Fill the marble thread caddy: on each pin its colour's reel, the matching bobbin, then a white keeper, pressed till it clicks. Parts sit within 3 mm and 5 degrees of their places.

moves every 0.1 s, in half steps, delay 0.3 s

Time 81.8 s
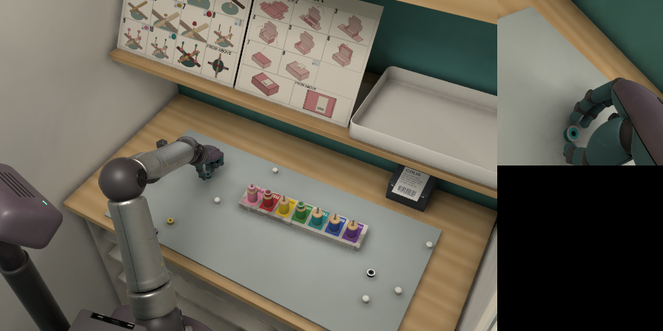C546 R454813541500600500540500592022t515527624i524564626m506565625r490540566l479539560e424713444

R503496497t501507498i499496498m500497498r500500498l500501498
R508484492t501512496i499494497m500495497r500500497l501500497
R518466486t501513496i499494498l501500497
R537446474500502500500i499494498m500495498r500500497l501501497
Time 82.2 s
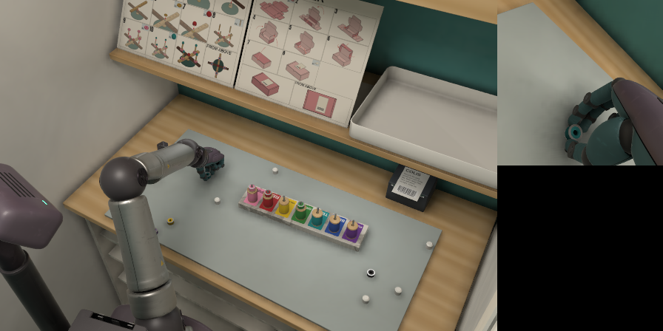C546 R454815541500600500540500592015t515530624i524561626m506560625r490540566l479539560e424714445

R555430462i499493498r500500497l501500498
R574422451500504500500l500500498
R590420440500504500500r500500497l500500498e539464438
R600424433500504500500e541466438
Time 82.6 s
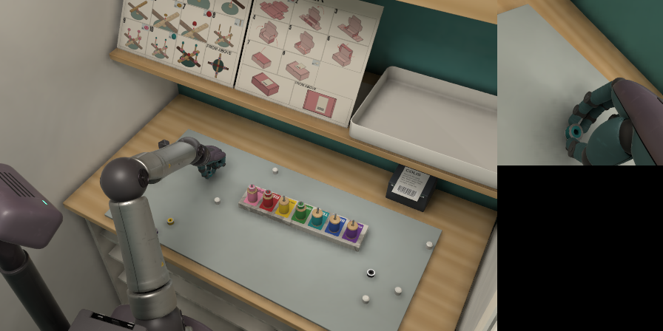C546 R456811540500600500540500591013t515532623i524560625m506559624r490540563l479539556e425712442

R605430430500504500500r500501497l500501498
R610438425500504500500
R612444425500504500500
R614452424500504500500t502512497r500501499l500501499
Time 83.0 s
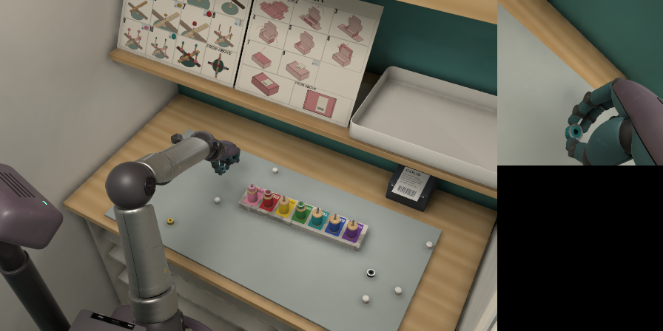C546 R469799532500600500542500591013t515532623i524560625m507559624r490540559l479540553e432706432

R617458423500504500500
R617466421500504500500
R620470419500504500500r500501499
R620480419500504500500
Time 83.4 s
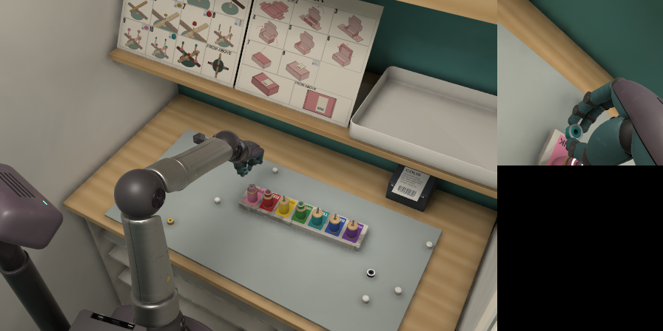C546 R487789520500600500544500590013t515532623i524560625m507559624r490541557l478541552e438702423

R620486419500504500500
R620498419500504500500
R619508421500504500500
R608520426500504500500
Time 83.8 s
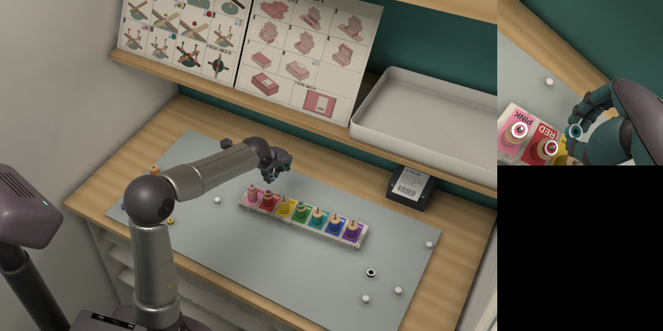C546 R507784507500600500546500589013t515532624i524560625m507559624r490542556l478541551e444701418

R594528437500504500500
R573528450
R551524463
R528516478
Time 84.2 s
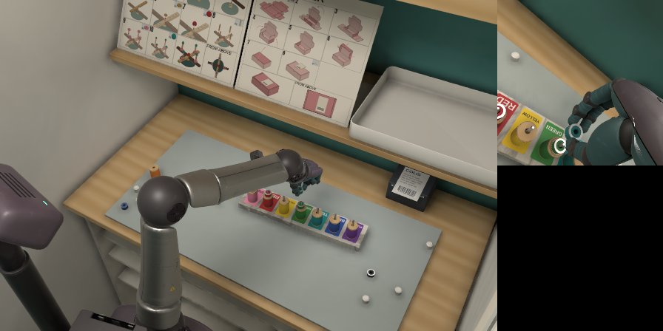C546 R526785495500600500548500588013t515532624i524560625m507559624r490542556l478541551e451702418

hold
R503502495
hold
hold
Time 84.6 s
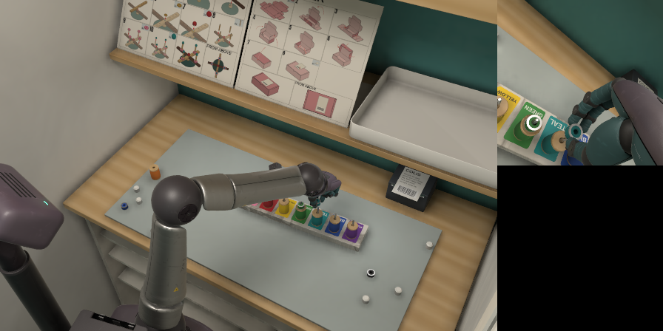C546 R536789488500600500549500587013t515532624i524560625m507559624r490542556l478541551e456703420

R501506496502502499500
R501514496504502499500
R499520496
R499524498
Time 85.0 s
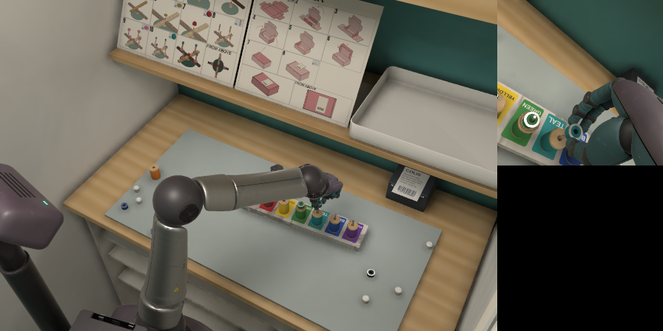C546 R536790488500600500549500587013t515532624i524560625m507559624r490542556l478541551e457703420

R498526500e505506512
R498530500
R499528498
R499522498
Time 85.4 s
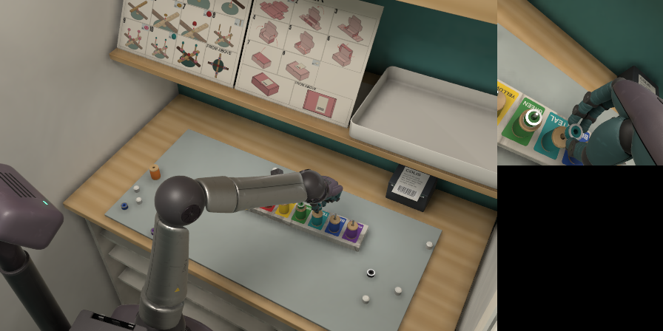C546 R537793488500600502550498586013t515532624i524560625m507559624r490542556l478541551e458704420

hold
hold
hold
hold
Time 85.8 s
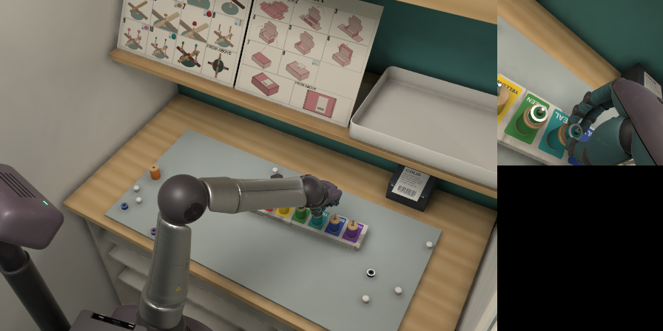C546 R537798488500600502550498586013t515532624i525560625m506559624r490542556l478541551e459704421

hold
hold
Ri498493498m499496499r499501499
R498498500
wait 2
Rt501506498i499496499m500498499
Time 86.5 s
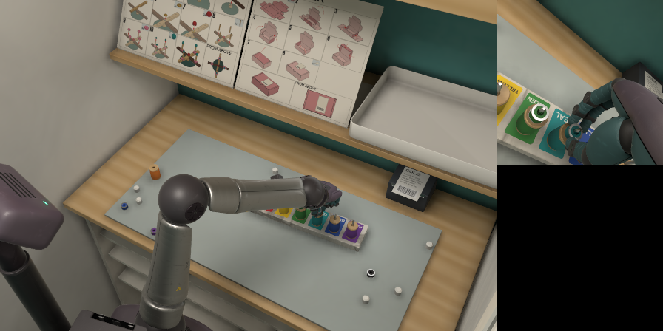C546 R536798488500600502550498586013t515532624i524560625m506559625r490542556l478541551e459705421

R499496498t500499500i501500500m501500500
R499484498t500498500i500502500m500502500
R497470497t500496500i500504500m500504500
R486448498500498500500t500490500i500511500m500512500r500499502l500500502
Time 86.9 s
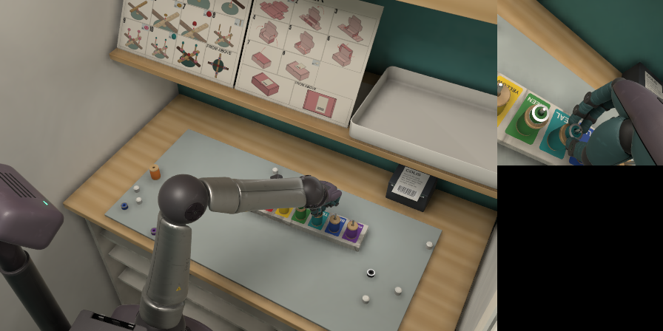C546 R536798488500600502550498586013t515533624i524561626m506559625r490543556l478542551e459705421

R469432500500496500500t500487500i500513500m500515500r501497503l500499504
R433428504500494500500t500491500m500511500r500498506l500499503
R398440505500492500500r500499504l501498505
R370466506500492500500l501500503
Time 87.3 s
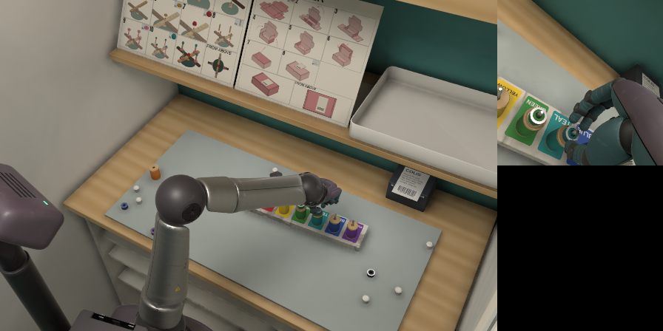C546 R536794488500600502550498587024t515527624i524566626m506565625r490543556l478542552e457704420

R360490507498492500500r500500502l501500502
R355510508498492500500r500500502l500500502
R355522510500492500500r500500502
R355532508500492502500r500500502
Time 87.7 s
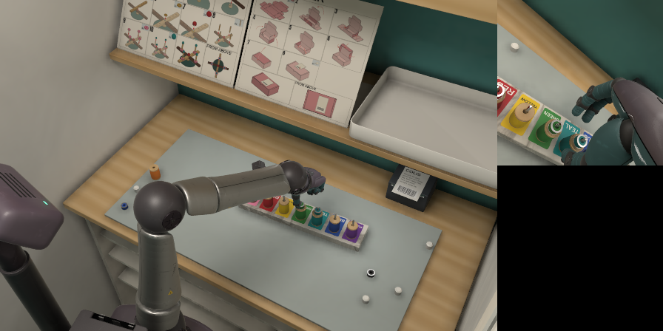C546 R522784489500600502547498588043t515518624i524576626m506576625r490540562l478540557e447700412

R355538508500492502500r500500502
R356542506500492502500r500500502l501499501
R357544509500492500500
R357546509500492500500
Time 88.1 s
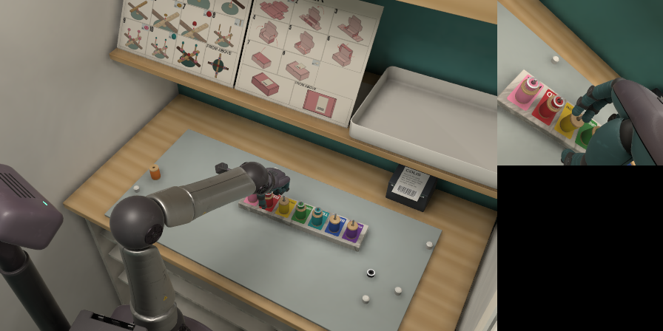C546 R499787491501600502543498590043t515518624i524576626m506576625r490540564l478540559e440698402

R359548509500492500500
R360548507500492502500
R360548507500492502500
R359548509500492502500
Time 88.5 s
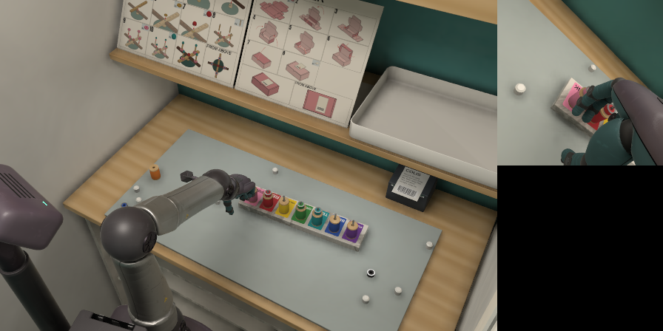C546 R476794492500600501539499592043t515518624i524576626m506576625r490540566l479539560e437698396

R361548510500494500500
R370544508500494500500
R385536506500494500500
R410526506
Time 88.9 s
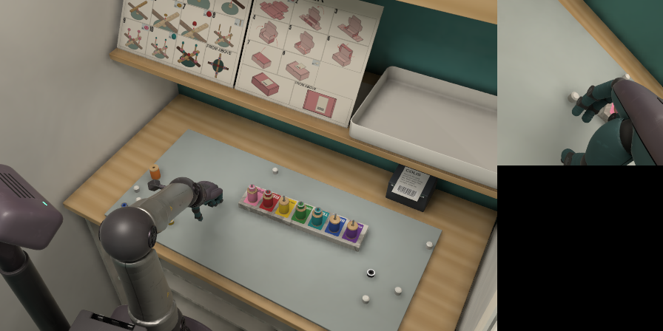C546 R453802494500600500534500594043t515518624i524576626m506576625r490540566l479539560e437698397

R433516504
R460508502
hold
hold
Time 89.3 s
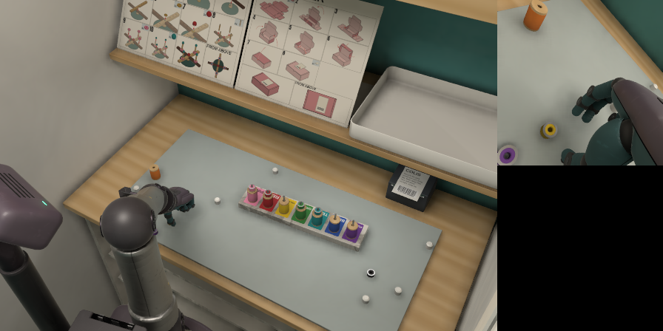C546 R433809495501600500531500595043t515518624i524576626m506576625r490540566l479539560e436698403

R500500498
hold
hold
R502514499500498502500t500511500i499487499m500488500
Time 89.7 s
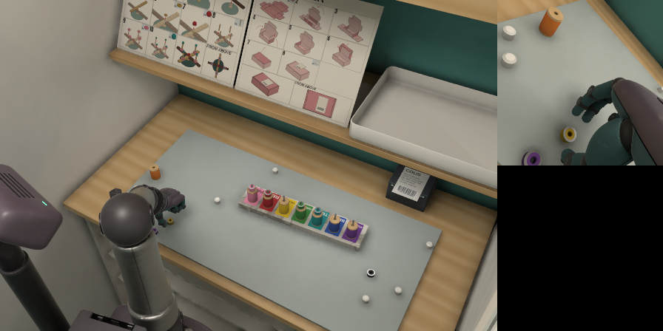C546 R428810496500600500531500595043t515518624i524576626m506576625r490540566l479539560e435698405

R504528499
R504532501t500510501i500487500m500488500
R502524500t500509500i500496500m500495500
R502514499t500503500i500496500m500495500
Rt500504500
Rt500503499m500498499l500500499
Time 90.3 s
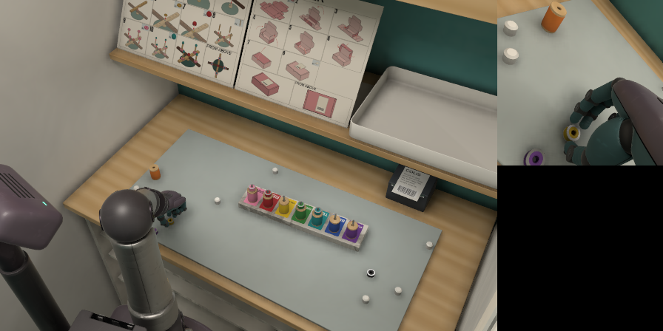C546 R428813496500600500530500595021t515528624i524563625m506564625r490540566l479539560e435699408

R503498497t500509497i499496499m500496498r500500497l500500498
R515492498500502500500t501514495i499494498m500494497l501500497
R529480499r500500497
R553468501502504500500i499493498m500493497r500500497l501501497
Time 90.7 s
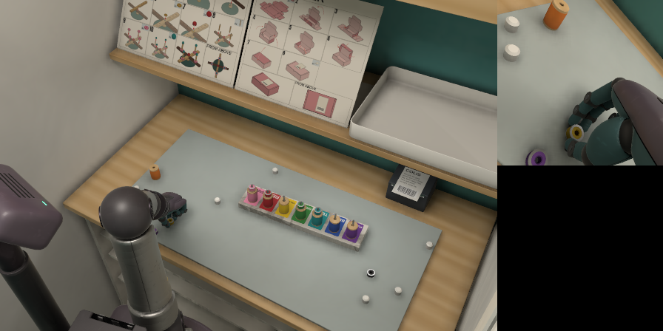C546 R428815496500600500530500595015t515531625i524561625m506561626r490540566l479539560e434699409

R576458503502504500500r500500497
R600452503500506500500m500492497r500500497l500500498
R614446505500506500500r500500497l500500498
R621442504500506500500
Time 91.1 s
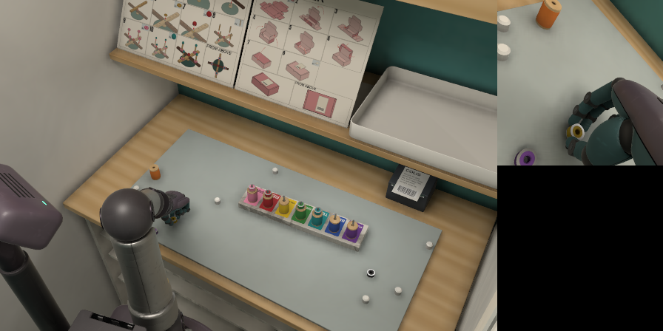C546 R432813496500600500531500595012t516533624i524560625m506561625r490540562l479539556e435698407

R625442505500506500500r500501498l500501498
R625444505500506500500
R627446504500506500500
R627450504500506498500r500501498l500501499
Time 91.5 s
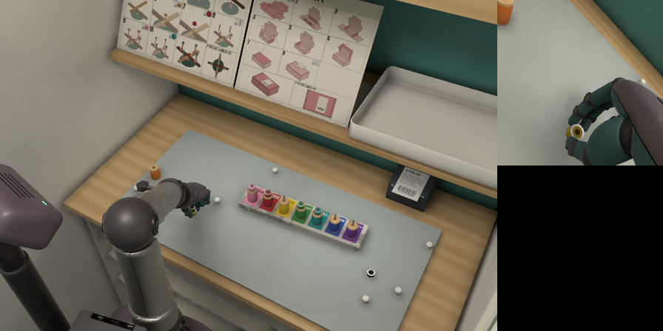C546 R449805497499600500535500594012t516533624i524560625m506561625r490540559l479540554e438698401

R629452504500506498500
R629458504500506498500
R631462505500506500500r499502499l500501499
R633470503500506500500
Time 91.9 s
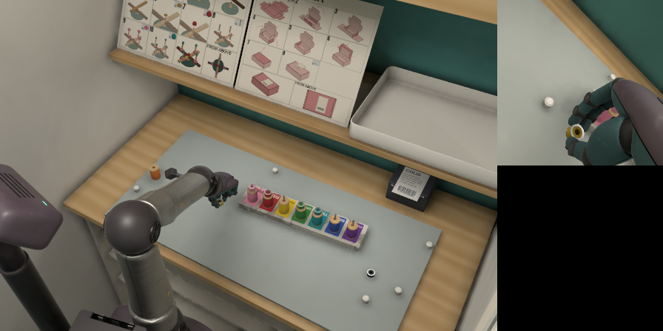C546 R469796498499600500538500592012t516533624i524560625m506561625r490541557l478541552e439698400

R631478505500506500500
R623490503500506500500
R609500503
R586508501502504499500
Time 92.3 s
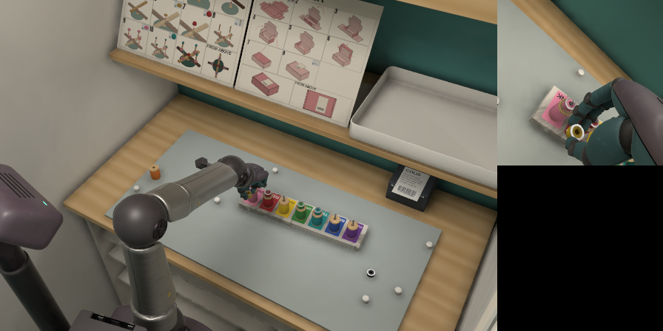C546 R490790499499600500541501591012t516533624i524560625m506561625r490543556l478542551e442698405

R562510501502504499500
R535508499
R517504498
hold
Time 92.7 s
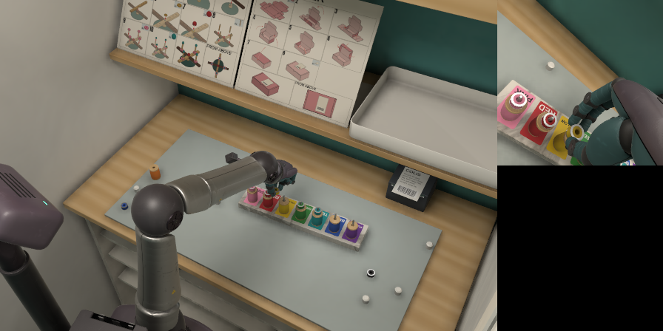C546 R509789500499600500544501590012t516533624i524560625m506561625r490543556l478542551e449700412

hold
hold
R497504497507500498500
R495510495512500495500
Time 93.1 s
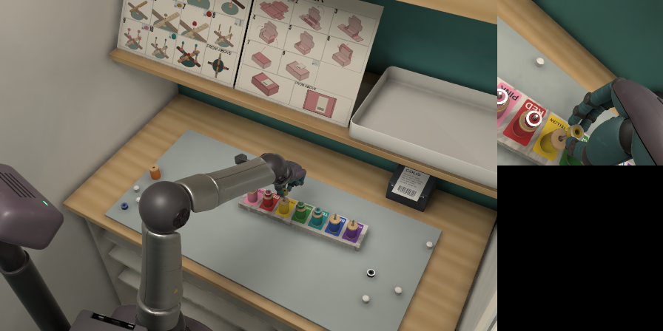C546 R513790500499600500545500589012t516533624i524560625m506561625r490543556l478542551e451701414

R496516493512500495500
R496522493
R499526496
R499530498
